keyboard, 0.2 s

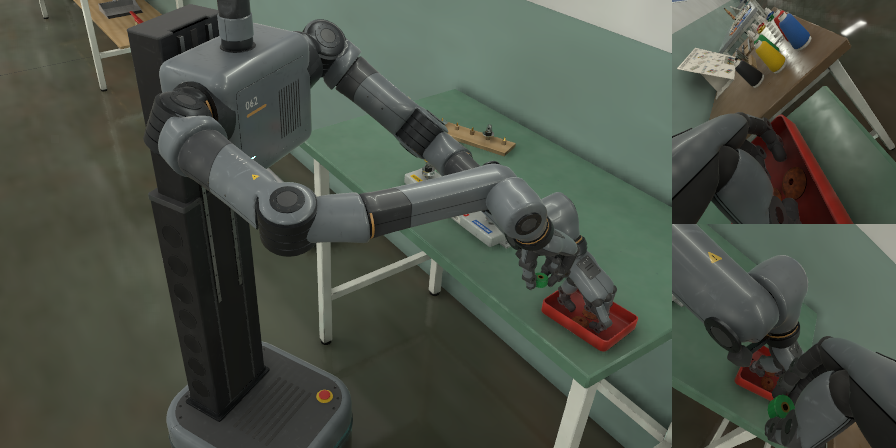R 357 788 931, 0 100 0, 88 0 48, 19, tips 17 27 124, 25 62 125, 6 62 125, -14 43 56. L 477 932 978, 11 99 8, -62 1 79, 24, tips 17 -18 108, 26 -74 109, 6 -44 75, -13 -40 66. Base. Camera 946, -1 58 81, 100 1 0

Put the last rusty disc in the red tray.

R> x14 L> r1
